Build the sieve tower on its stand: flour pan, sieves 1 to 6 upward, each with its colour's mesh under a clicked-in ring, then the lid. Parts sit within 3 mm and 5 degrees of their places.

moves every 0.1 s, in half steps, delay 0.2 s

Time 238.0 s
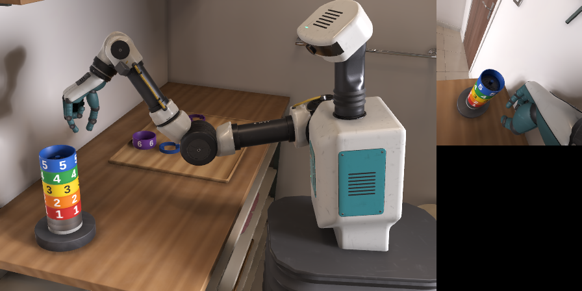C525 R423621533498600499407498463007t515530624i515561625m507544574r490540566l479539559e498631531

R528528588500536500500t500505498i501493498m500500499r500500499l500500499
R529530590500536500500t500502499i500497499m499500500r499500500l501500500
R530530588500536500500t501507498i501494498m500500498r500500499l500500499
R532528586502538498500t501510497i501491497m500500497r500500497l501500497
R534528585502538498500t501511497i502490497
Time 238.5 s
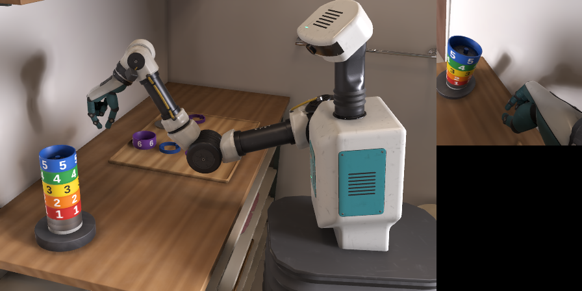C525 R431629558499600500400499497000t515535623i516556624m506544574r490540566l479539559e504642544

R536530585500536500500m500500497r500500497
R536530585500536500500t499494502i499508502m500500502r500500502l500500502
R540530583500538500500m500500504r500500502
R542530582502536500500
R543528580502536500500r500500502l500500501
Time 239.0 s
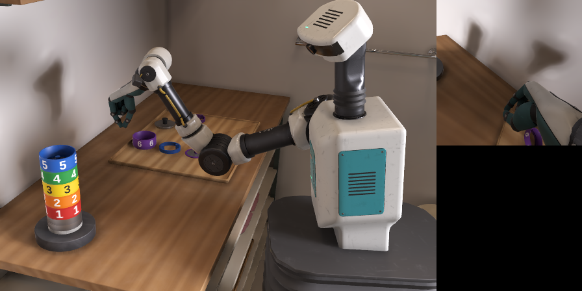C525 R440639582499600500405499532000t515539623i517554624m507544572r490540564l479539558e514651559

R544528582500538500500l500500501
R547530578500536500500
R551530579500536498500
R553530579500538498500
R553530577500538500500
